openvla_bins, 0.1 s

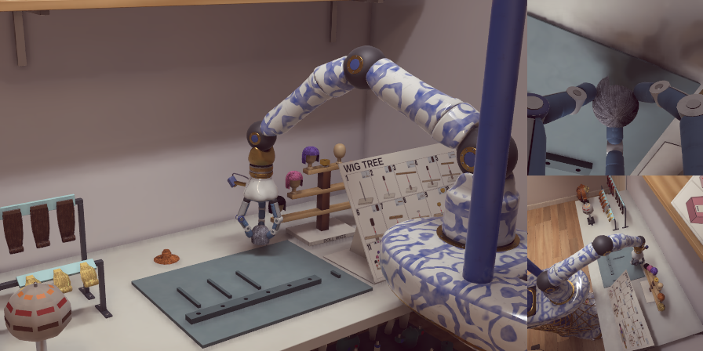R -9 141 1774, -2 95 30, 90 -12 42, 41, tips 0 -29 146, 25 15 147, -25 14 147. Base. Camera 747, 1 -95 -30

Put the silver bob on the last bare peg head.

128 127 128 128 128 128 48 128 128 128 128 128 128 128 128 128 128 128 128
